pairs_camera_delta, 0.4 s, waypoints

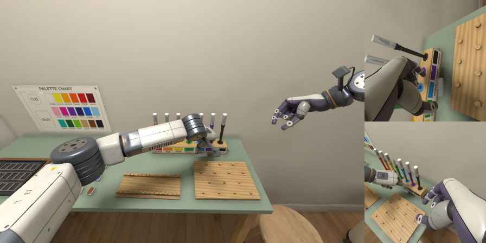R 340 7 532, -57 79 22, -29 -45 84, 13, tips 15 27 125, 15 67 126, 6 43 74, -10 40 66, -21 39 59. L 95 115 685, -16 64 75, -78 38 -49, 41, tips 15 -8 124, 15 -85 126, 7 -43 74, -10 -40 66, -21 -39 60. Base. Camera 558, 0 -84 -55

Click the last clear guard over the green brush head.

R: position x=+0 y=+0 z=+0 grip=+1 thumb thumb_x=+0 thumb_y=+0 thumb_z=+0 index index_x=+0 index_y=+0 index_z=+0 middle middle_x=+0 middle_y=+0 middle_z=+0 ring ring_x=+0 ring_y=+0 ring_z=+0 little little_x=+0 little_y=+0 little_z=+0 | L: position x=+3 y=+16 z=+30 rotation rx=+6.3 ry=+17.4 rz=+18.1 grip=+1 thumb thumb_x=+0 thumb_y=+1 thumb_z=+0 index index_x=+0 index_y=-1 index_z=+1 middle middle_x=+0 middle_y=+0 middle_z=+0 ring ring_x=+0 ring_y=+0 ring_z=+0 little little_x=+0 little_y=+0 little_z=+0 | base forward=+0 left=+0 turn_left=+0.0
